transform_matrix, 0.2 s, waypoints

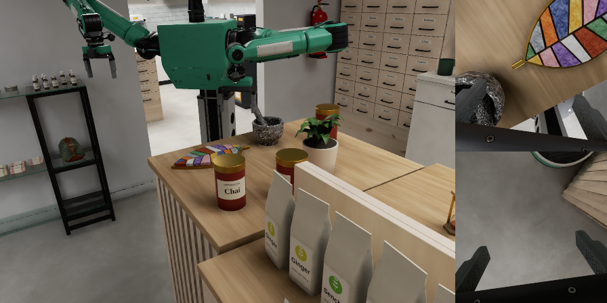R 392 -311 289, 0 0 -100, 0 100 0, 110. L 403 288 171, 1 -2 -100, 9 -100 2, 110. Base. Camera 1642 685 581, -86 -31 -41, -32 95 -5
right matrix: -1.000 -0.001 -0.002 0.392 -0.001 1.000 0.001 -0.311 0.002 0.001 -1.000 0.289; gripper: 0.110
left matrix: 0.996 0.090 0.011 0.403 0.090 -0.996 -0.018 0.288 0.009 0.019 -1.000 0.171; gripper: 0.110
base: 0.000 0.000 0.000

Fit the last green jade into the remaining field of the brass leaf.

left matrix: 0.996 0.089 0.004 0.384 0.089 -0.996 -0.017 0.285 0.002 0.017 -1.000 0.184
